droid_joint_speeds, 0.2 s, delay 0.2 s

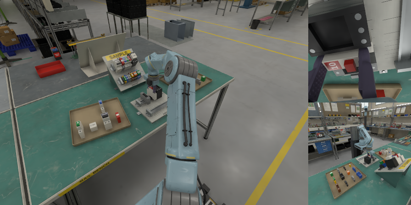R joints 47 53 28 67 -47 77 -129, 597 -352 88, -1 0 -100, -100 1 1, 44. Torso joints 518. Base. Camera 5 131 654, 58 -48 -66, -63 -77 0

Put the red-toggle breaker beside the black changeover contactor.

[0.05, 0.08, 0.11, 0.06, -0.12, -0.13, 0.15, 0.50, -0.003, 0.000, 0.000, 0.00]
